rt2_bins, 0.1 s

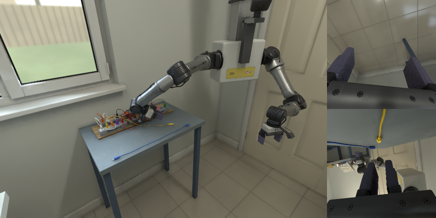R 208 -593 879, -5 84 -54, -100 -5 0, 17. L 448 8 765, 0 0 -100, 0 -100 0, 94. Base. Camera 1133 -693 1371, -90 12 -43, 15 99 -5

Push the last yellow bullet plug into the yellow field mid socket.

0 128 131 125 128 128 128 208 128 128 128 128 128 128 0 128 128 128
